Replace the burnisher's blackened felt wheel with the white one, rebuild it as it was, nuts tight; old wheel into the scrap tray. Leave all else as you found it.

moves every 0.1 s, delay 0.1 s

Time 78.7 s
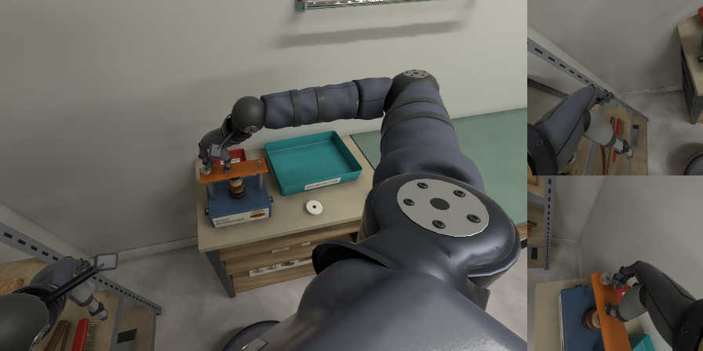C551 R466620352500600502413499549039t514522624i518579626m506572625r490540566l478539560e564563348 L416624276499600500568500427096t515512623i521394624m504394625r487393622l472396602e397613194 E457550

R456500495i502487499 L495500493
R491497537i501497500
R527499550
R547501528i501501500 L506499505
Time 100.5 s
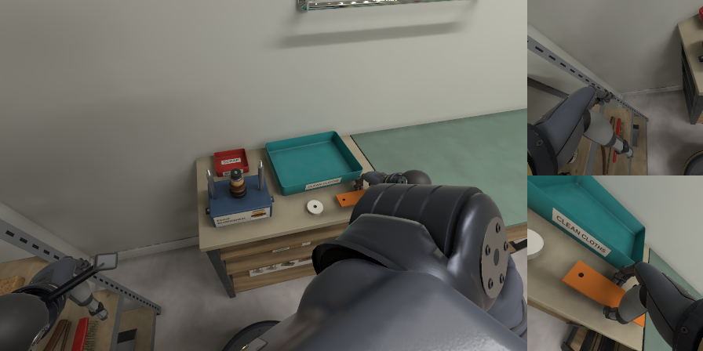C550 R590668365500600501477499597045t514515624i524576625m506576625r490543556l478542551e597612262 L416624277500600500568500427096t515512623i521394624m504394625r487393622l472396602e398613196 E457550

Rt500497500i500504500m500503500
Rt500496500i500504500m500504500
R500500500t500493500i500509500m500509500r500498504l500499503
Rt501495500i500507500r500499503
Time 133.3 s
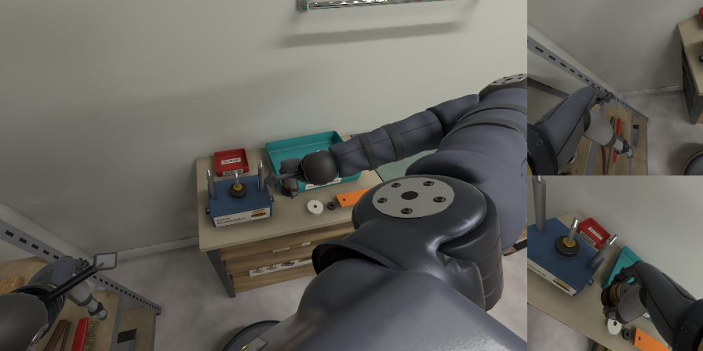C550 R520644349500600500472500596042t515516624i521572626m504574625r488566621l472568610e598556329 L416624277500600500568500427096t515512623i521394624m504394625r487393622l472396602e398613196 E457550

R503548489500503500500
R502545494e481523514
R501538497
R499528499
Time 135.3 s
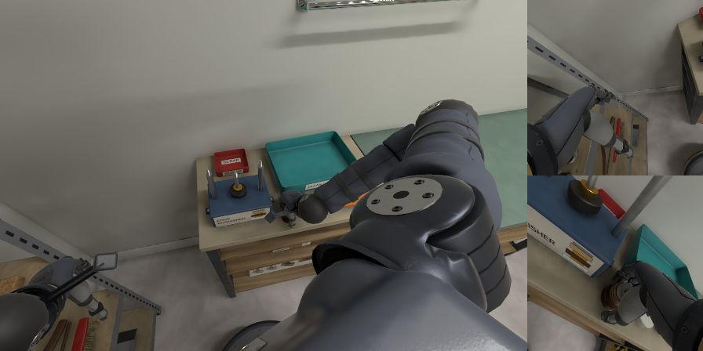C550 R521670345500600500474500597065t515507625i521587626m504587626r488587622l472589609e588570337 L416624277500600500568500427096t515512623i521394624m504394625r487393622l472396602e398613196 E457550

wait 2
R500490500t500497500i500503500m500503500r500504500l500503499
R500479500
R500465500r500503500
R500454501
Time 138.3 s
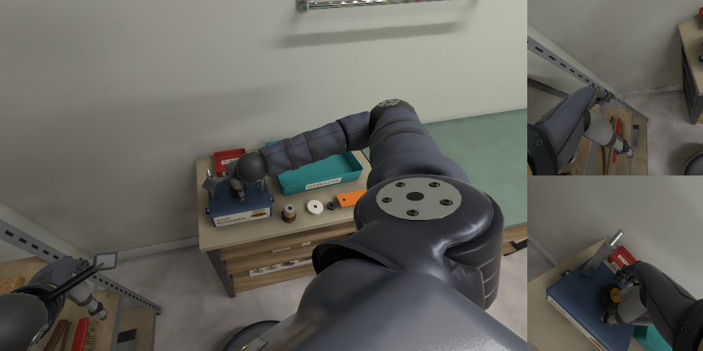C550 R479648356500600500455500589070t515504625i521589626m504590626r487590622l472592608e567576346 L416624277500600500568500427096t515512623i521394624m504394625r487393622l472396602e398613196 E457550

hold
hold
Rt500504500i500497500m500495500r500495500l500495501
hold
Rt500504500m500495500r500495500l500495500
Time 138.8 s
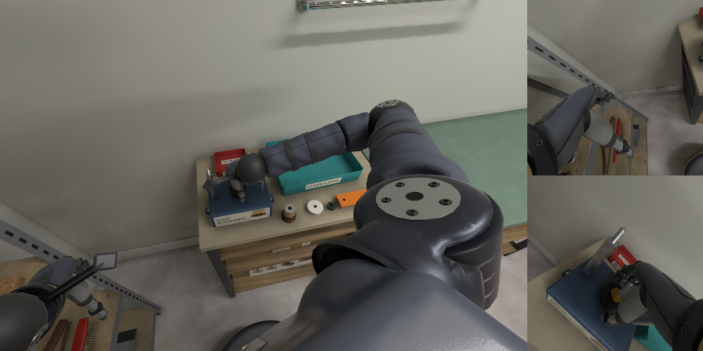C550 R479648356500600500455500589065t515507625i521587626m504586626r488587622l472587609e567576346 L416624277500600500568500427096t515512623i521394624m504394625r487393622l472396602e398613196 E457550

Rt500504500i500497500m500495500r500495500l500496500
Rt500504500m500495500r500495500l500496500
Ri500497500m500495500r500495500l500495500
Rt500504500i500497500m500494500r500495500l500495500
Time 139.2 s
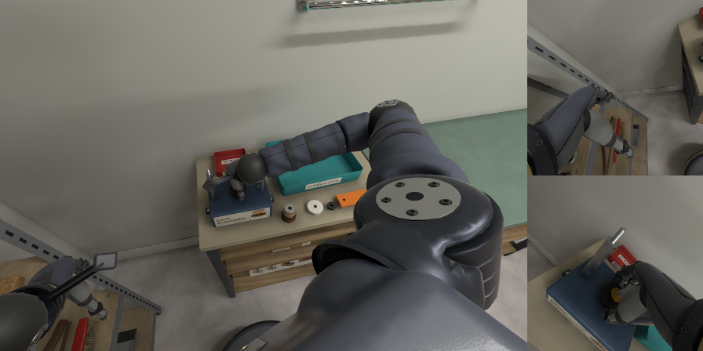C550 R479648356500600500455500589057t515511625i521584626m504581626r488581622l472582609e568576346 L416624277500600500568500427096t515512623i521394624m504394625r487393622l472396602e398613196 E457550

Rt500504500i500496500m500494500r500495500l500495500
Rt500504500m500499500r500495500l500495500
Rt500499500i500496500r500495500l500495500
Ri500495500m500500499r500495500l500495500
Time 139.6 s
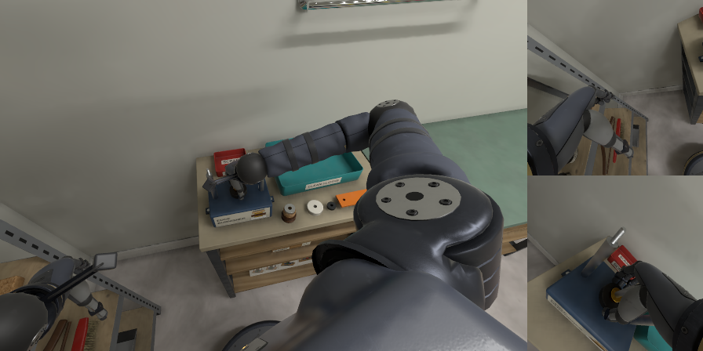C550 R479648356500600500455500589052t515512625i521581626m504579626r488576622l472577609e568576346 L416624277500600500568500427096t515512623i521394624m504394625r487393622l472396602e398613196 E457550

Ri500494499r500495500l500495500
Ri500494500r500495500l500495500
Rt500507499i500497499m500497499r500501500l501502500
Rt501514498i500494499m500496499r500502500
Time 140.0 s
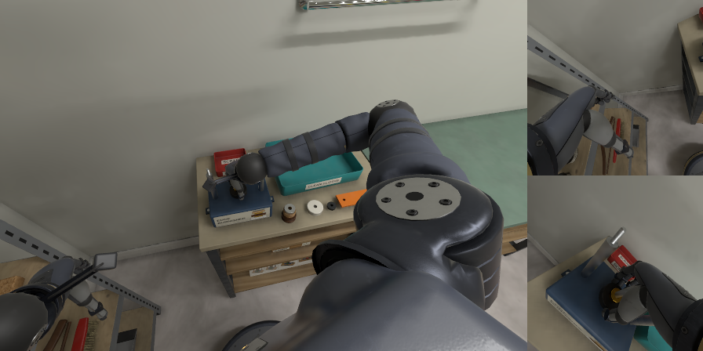C551 R479648356500600500455500589051t515511625i521577626m504579625r488570622l472571609e568576346 L416624277500600500568500427096t515512623i521394624m504394625r487393622l472396602e398613196 E457550

Rt501519497i500491498m500495499
R500495500t501517498m500495499l500501500
R500488500t500517498i499488498m500492499r500498500l500498500e501491502
R500478500
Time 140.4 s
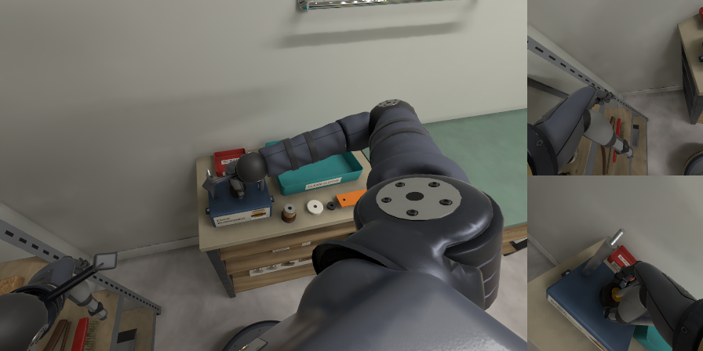C551 R479647356500600500455500589048t515514624i522577625m504578625r488572622l473574609e568576346 L416624277500600500568500427096t515512623i521394624m504394625r487393622l472396602e398613196 E457550

R500468500
R500463499t501518498m501493499
R500462500
R500464500
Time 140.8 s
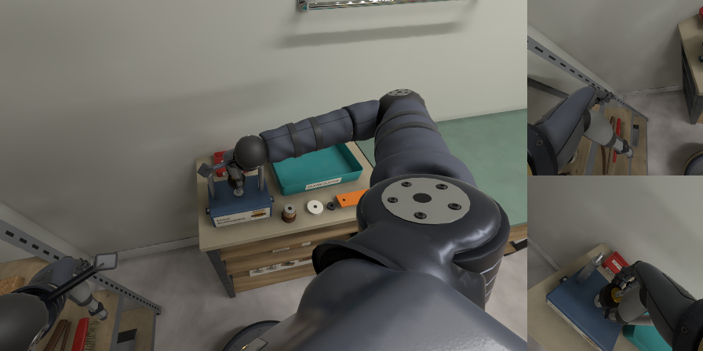C550 R479631356499600500455500589048t515514624i521576625m504578626r488571622l473572609e570570347 L416624277500600500568500427096t515512623i521394624m504394625r487393622l472396602e398613196 E457550

R500469499
R499477504
R496486512500501500500
R493494523500506500500
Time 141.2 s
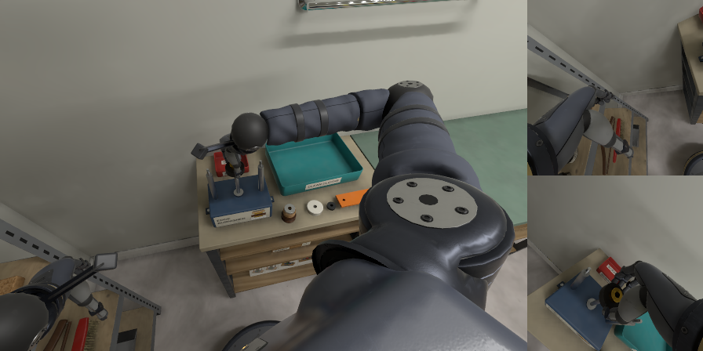C550 R478621359500600500456500590048t515514624i521576625m504578626r488571622l473572609e570566347 L416624277500600500568500427096t515512623i521394624m504394625r487393622l472396602e398613196 E457550

R489500535500512500500e481501507
R486506543500519500500e473504509
R485512546500524500500e465508509
R486517545500527500500
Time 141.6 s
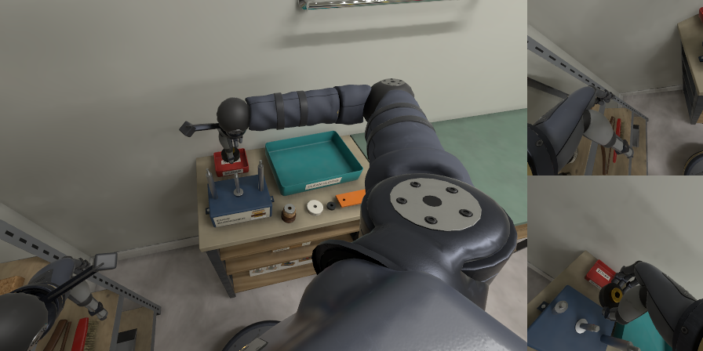C550 R474622373500600499476500597048t515514624i521576625m504578626r488571622l473572609e563567350 L416624277500600500568500427096t515512623i521394624m504394625r487393622l472396602e398613196 E457550

R487521542501528500500t500518497
R489526538501528500500
R490531534501528500500
R491537530501527499500
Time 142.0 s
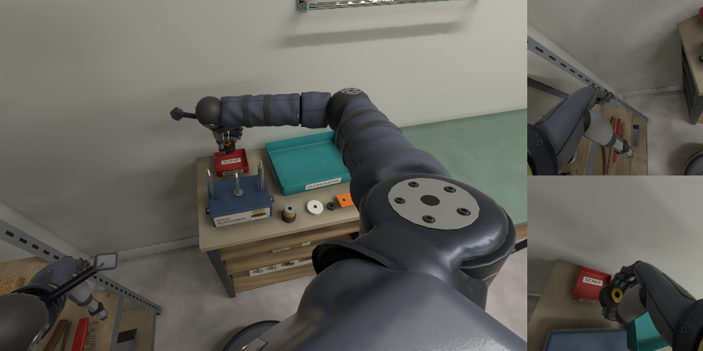C550 R468633391499600499518501598048t515514624i521576625m504578626r488571622l473572609e546573352 L416624277500600500568500427096t515512623i521394624m504394625r487393622l472396602e398613196 E457550

R492543525501525499500
R494543517501521500500e460518490
R497538510501514500500
R499529504501507500500
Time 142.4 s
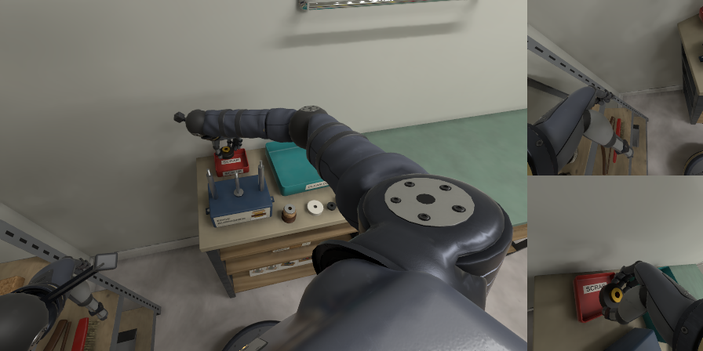C551 R465652401500600499551501586048t515514624i521576625m504578626r488571622l473572609e524583348 L416624277500600500568500427096t515512623i521394624m504394625r487393622l472396602e398613195 E457550

R500520501
R500510500
R501504500
hold
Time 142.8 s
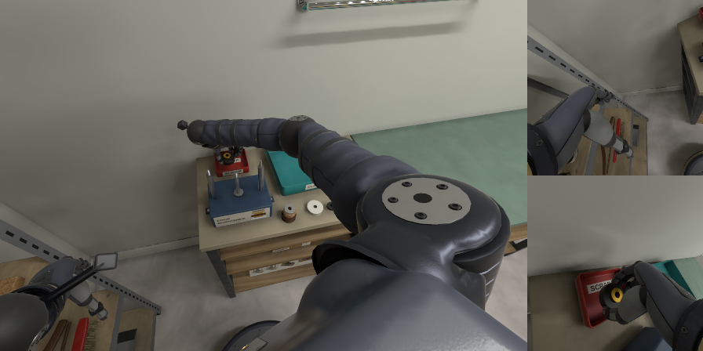C550 R465658402500600500553500585048t515514624i521576625m504578626r488571622l473572609e521586346 L416624277500600500568500427096t515512623i521394624m504394625r487393622l472396602e398613195 E457550

hold
hold
R501502501
R502505503
R501509502
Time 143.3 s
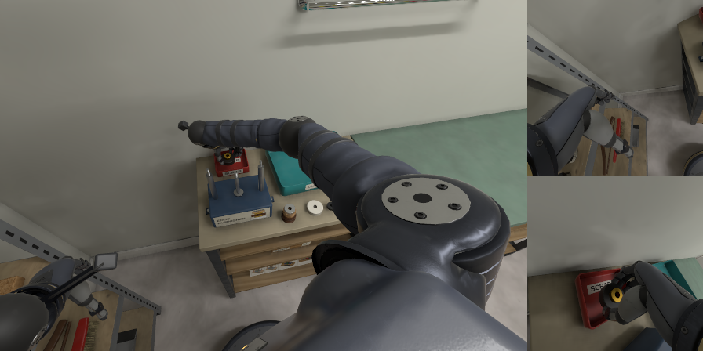C550 R465659402500600500553500585048t515514624i521576625m504578626r488571622l473572609e521586346 L416624277500600500568500427096t515512623i521394624m504394625r487393622l472396602e398613196 E457550

R500513501
R500517500
R500518500
R500514499t499518498i500490499m500493498
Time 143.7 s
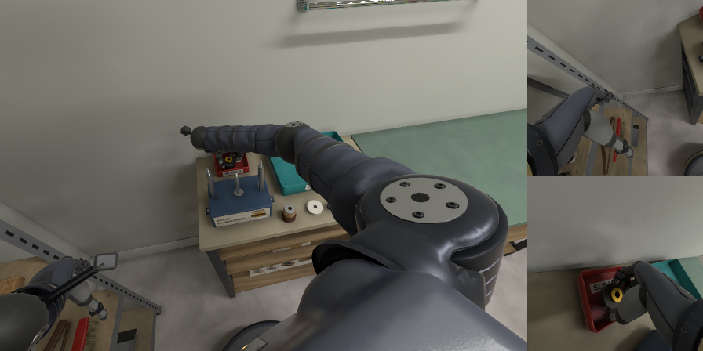C550 R465665403500600500553500585048t515514624i521576625m504578626r488571622l473572609e519589344 L416624277500600500568500427096t515512623i521394624m504394625r487393622l472396602e398613196 E457550

R500508499
R500503500
hold
hold
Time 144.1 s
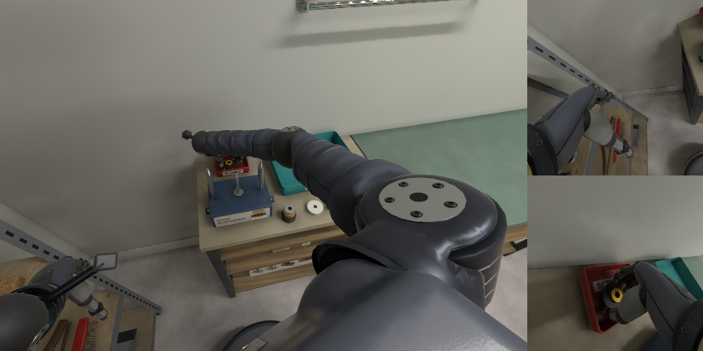C550 R465668403500600500553500585048t514513625i521576626m504578625r488571622l473572609e517591343 L416624277500600500568500427096t515512623i521394624m504394625r487393622l472396602e398613196 E457550

Rt500514498i500492499m501494499
Rt500505500i500497500m500498500
Rt500499500i500501500m500501500r500501500l500501500
Rt500498500i500502500m500502500r500503500l500503500
Rt500497500i500504500m500503500r500504500l500504500
Rt500496500i500504500m500504500r500505500l500505500
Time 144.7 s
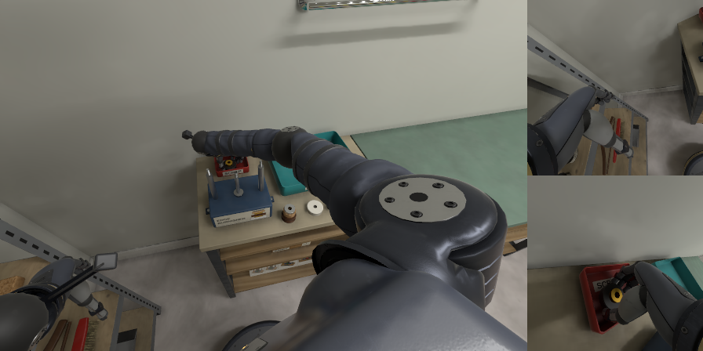C550 R465668403500600500553500585053t514511625i522579626m504580626r488573622l473575609e517591343 L416624277500600500568500427096t515512623i521394624m504394625r487393622l472396602e398613196 E457550

Rt500494500i500508500m500507500r500514500l500514500
Rt501496500
Rt501499500i499505500
hold
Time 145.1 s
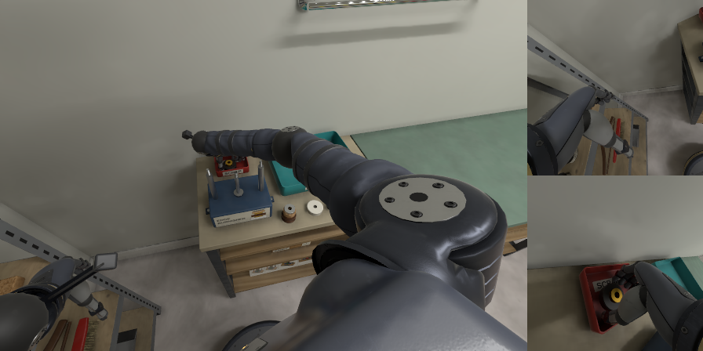C550 R465668403500600500553500585065t515506625i522586626m504586626r487586622l473589609e517591343 L416624277500600500568500427096t515512623i521394624m504394625r487393622l472396602e398613196 E457550

hold
hold
R500491500t500497500i500503500m500503500r500503500l500503499
R501482500
R504478500
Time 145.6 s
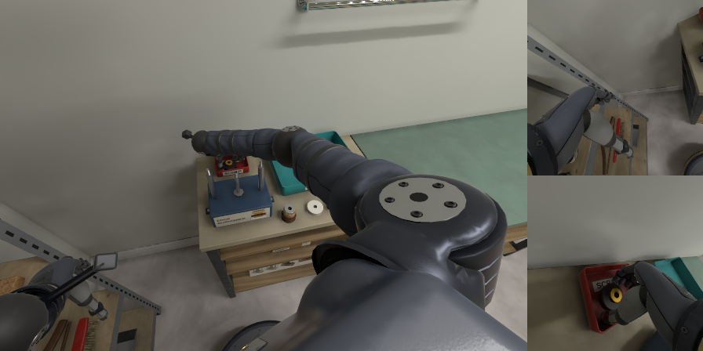C550 R465667403500600500553500585066t515506625i521587626m504587626r487588622l473589609e518590343 L416624277500600500568500427096t515512623i521394624m504394625r487393622l472396602e398613196 E457550

R511479501e518488510
R524478502500499500500e533485512
R537477502500496500500
R546477499500494500500
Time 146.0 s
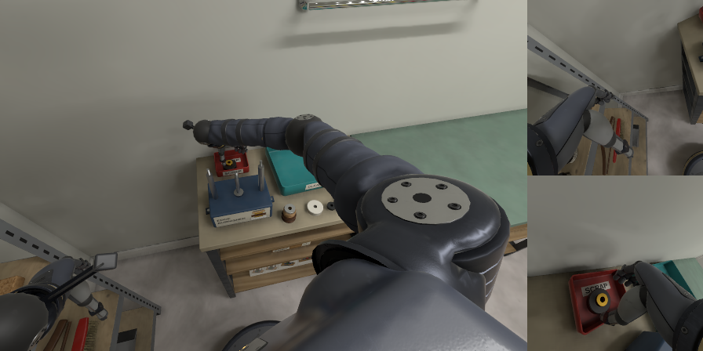C550 R471657403500600501552500585070t515504625i521590626m504589626r487590622l473592608e528585348 L416624277500600500568500427096t515512623i521394624m504394625r487393622l472396602e398613196 E457550

R549478496499493500500
R550480492499492500500
R549481488499490500500
R548482484500489500500
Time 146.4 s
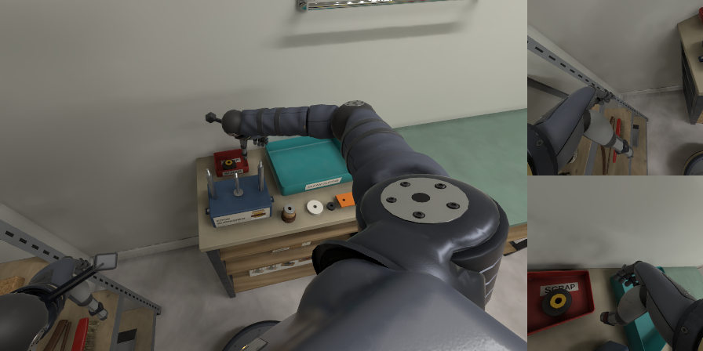C551 R494647401500600500541500591070t515504625i521590626m504589626r487590622l473592608e560576349 L416624277500600500568500427096t515512623i521394624m504394625r487393622l472396602e398613195 E457550

R547484480500489500500
R546487476499489500500
R544489472499489500500
R542492468500489500500
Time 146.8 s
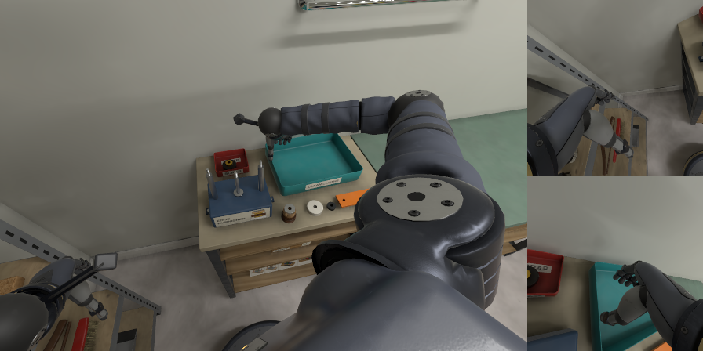C550 R515640392500600500525500597070t515504625i521590626m504589626r487590622l473592608e584566340 L416624277500600500568500427096t515512623i521394624m504394625r487393622l472396602e398613195 E457550

R540495465500489500500
R537500462499489500500
R534506459499490500500
R530513458499490500500e523478474
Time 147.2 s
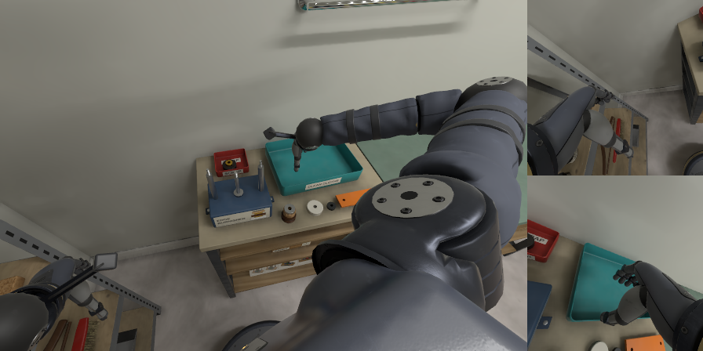C550 R532639376500600500509500600070t515504625i521590626m504589626r487590622l473592608e600552327 L416624277500600500568500427096t515512623i521394624m504394625r487393622l472396602e398613196 E457550

R525519458500491500500
R519528462500492500500
R515537467499493500500
R509539477499495500500
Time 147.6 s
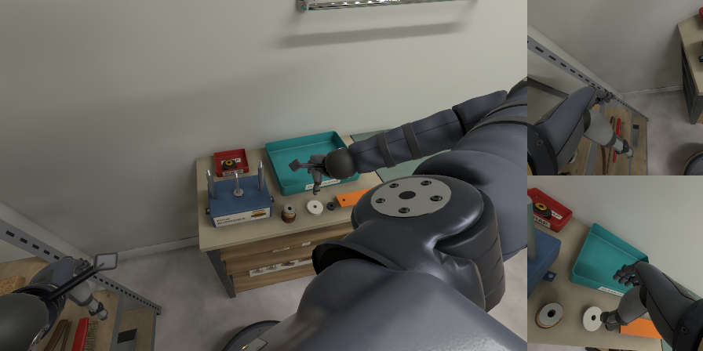C550 R543649359500600500496500600070t515504625i521590626m504589626r487590622l473592608e604549323 L416624277500600500568500427096t515512623i521394624m504394625r487393622l472396602e398613196 E457550

R505537486500497500500
R502528494
R500517498
R500508499
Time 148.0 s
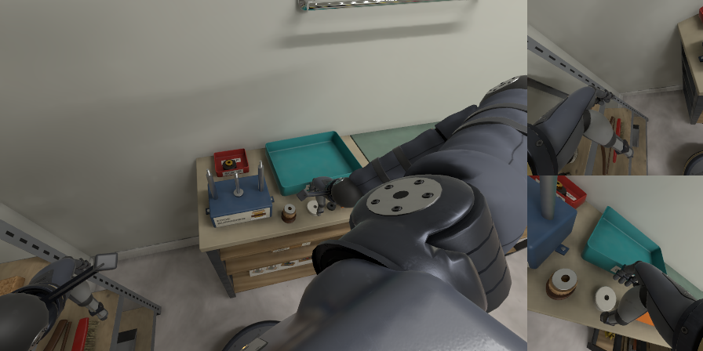C551 R545662353499600500491500600070t515504625i521590626m504589626r487590622l473592608e601554326 L416624277500600500568500427096t515512623i521394624m504394625r487393622l472396602e398613195 E457550

hold
hold
hold
hold
R499506500
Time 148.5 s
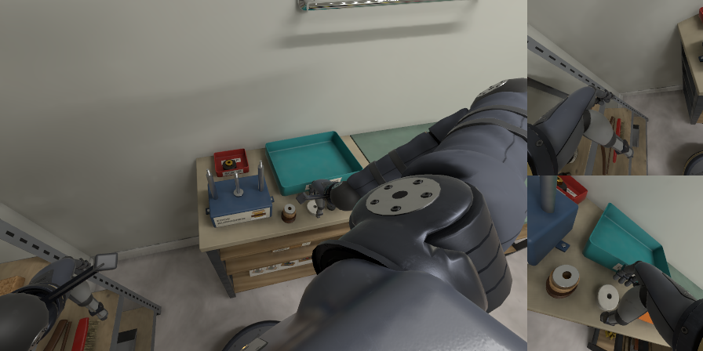C550 R545664353500600500492500600070t515504625i521590626m504589626r487590622l473592608e600556328 L416624277500600500568500427096t515512623i521394624m504394625r487393622l472396602e398613195 E457550

R499512500
R500512500
R500509500
R500505500
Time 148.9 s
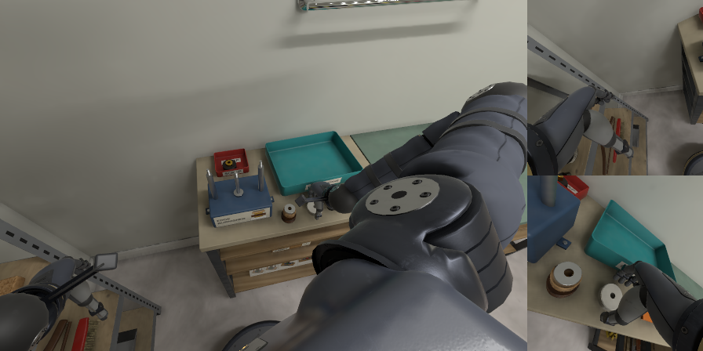C551 R544669353500600500492500600070t515504625i521590626m504589626r487590622l473592608e598559330 L416624277500600500568500427096t515512623i521394624m504394625r487393622l472396602e398613195 E457550

hold
hold
Rt500503500i500498500m500496500r500496500l500496501
Ri500497500m500495500l500495501
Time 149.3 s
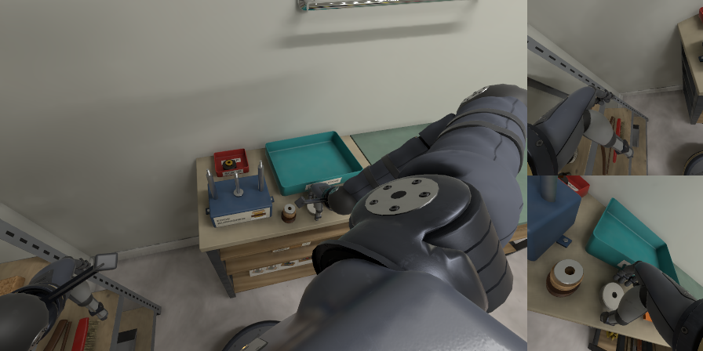C550 R544670353500600500492500600070t515504625i521590626m504589626r487590622l473592608e597559330 L416624277500600500568500427096t515512623i521394624m504394625r487393622l472396602e398613196 E457550

Rt500503500m500495500r500496500l500494501
Rt500503500i500497500m500495500r500495500l500495500
Rt500503500i500497500m500495500r500495500l500496500
Rt500503500m500495500r500495500l500497500
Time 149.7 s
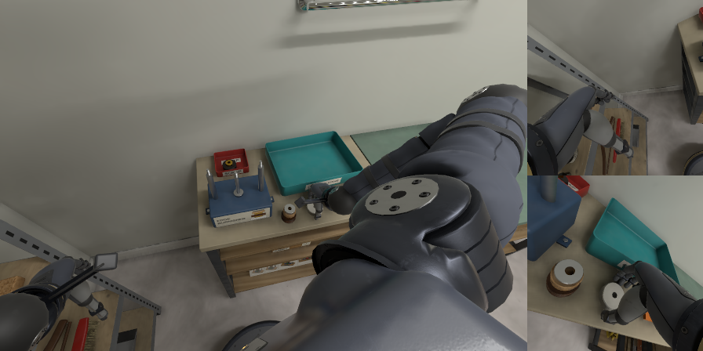C550 R544670353500600500492500600061t515508625i521585626m504582626r488583622l473583609e597559330 L416624277500600500568500427096t515512623i521394624m504394625r487393622l472396602e398613195 E457550

Rt500503500i500497500m500495500r500495500l500496500
Rt500504500i500497500m500494500r500495500
Ri500496500m500494500r500495500l500497500
Rt500499500i500496500m500499500r500495500l500496500
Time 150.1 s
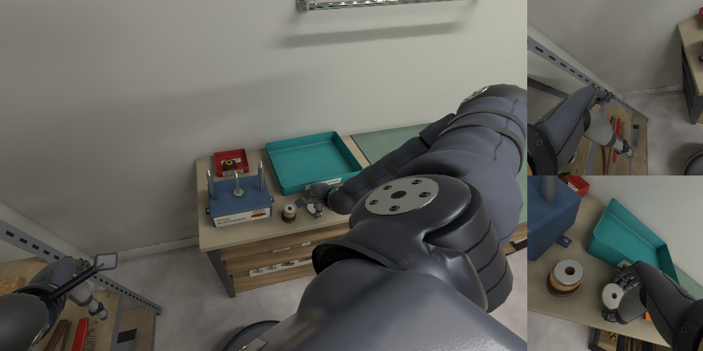C550 R544670353500600500492500600054t515510625i521582626m504577626r488577622l473579609e598559330 L416624277500600500568500427096t515512623i521394624m504394625r487393622l472396602e398613195 E457550

Ri500496500r500494500
Ri500495499r500494500l500496500
Ri500494500r500494500l500496500
Ri500494500r500494500
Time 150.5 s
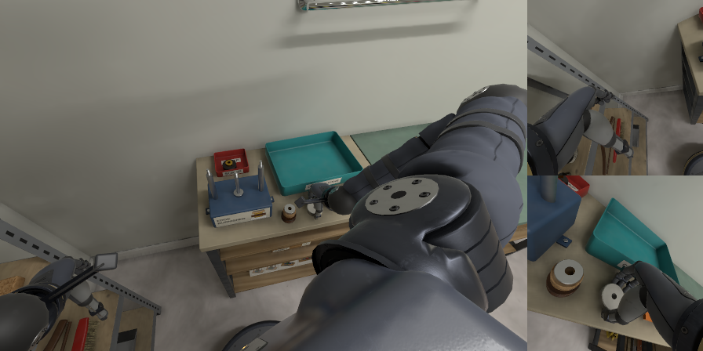C550 R544670353500600500492500600053t515509625i521577625m504577626r488571622l473575609e598559330 L416624277500600500568500427096t515512623i521394624m504394625r487393622l472396602e398613195 E457550

Ri501500500m500499499r500497500
Rt500508499i500498499m500497499r500503500
Rt501516499i500496499m500496499
Rt501519498i499492499m500495499
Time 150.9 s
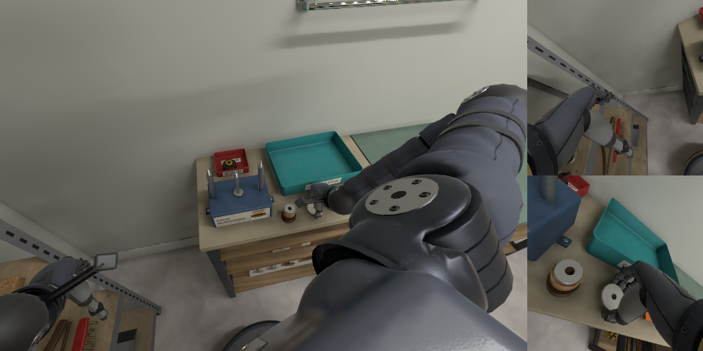C550 R544670353500600500492500600050t515511624i521576625m504576625r488570622l473573609e598559330 L416624277500600500568500427096t515512623i521394624m504394625r487393622l472396602e398613195 E457550

R500498500i500491499
R500491500t500518498i500488498m501491499r500497500l500497500
R500482501m501491498
R499469503500499500500i499488498
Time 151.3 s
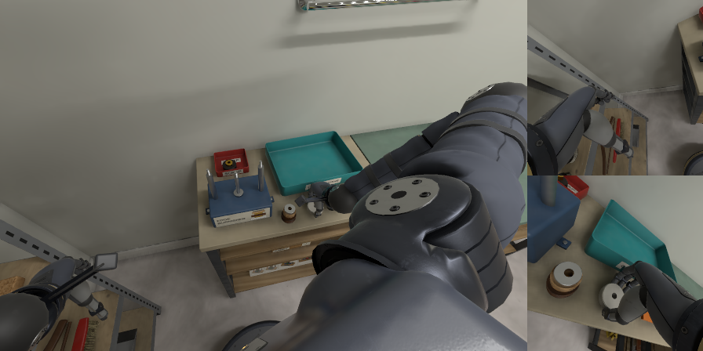C551 R544667353500600500492500600048t515512624i521575625m504576626r488570622l472571610e598558329 L416624277500600500568500427096t515512623i521394624m504394625r487393622l472396602e398613195 E457550

R496459505500498500500t501518498
R492454510500497500500
R487454514500496500500
R483455518500495500500
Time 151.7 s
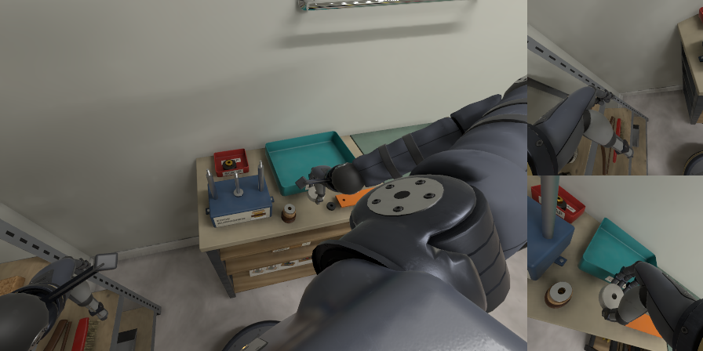C550 R541646357500600500487500599048t515512625i521575625m504576625r488568622l472570610e605546321 L416624277500600500568500427096t515512623i521394624m504394625r487393622l472396602e398613196 E457550

R480457520500494500500
R476460521500493500500
R472463520500493500500e499507503
R468465518500493500500
